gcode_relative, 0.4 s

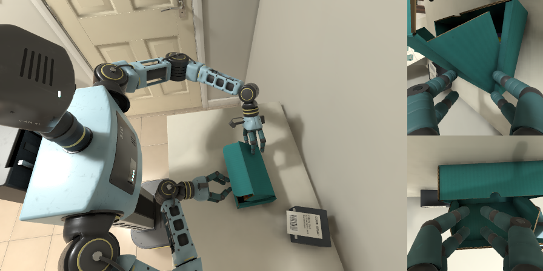R 389 -66 918, 91 6 -41, -5 100 5, 15, tips 18 -16 131, 19 16 131, -19 16 131, -19 -16 131. L 536 76 912, 4 -68 -73, -4 73 -68, 52, tips 18 34 131, 19 -34 132, -19 -35 131, -19 34 131. Base. Camera 324 -246 1659, 2 48 -88, 99 -13 -6

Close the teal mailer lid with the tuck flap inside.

T1 G91 G1 X-6.5 Y60.4 Z60.7 A4.8 B19.9 C3.0 S15.5
T2 G91 G1 X0.2 Y0.4 Z-0.2 A0.0 B0.0 C0.0 S60.1
T2 M100 (thumb) 0.0 2.1 -0.6
T2 M100 (ring) 0.0 1.1 0.0
